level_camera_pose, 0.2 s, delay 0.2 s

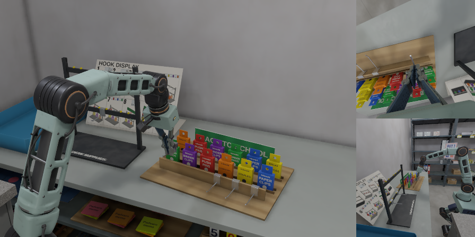R -35 664 1155, 15 95 26, -88 1 48, 3. Base. Camera 780, 0 43 90, 100 1 0
R491666539515595526412501548003 B500500500

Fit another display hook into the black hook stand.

R471659553512596524410500544000
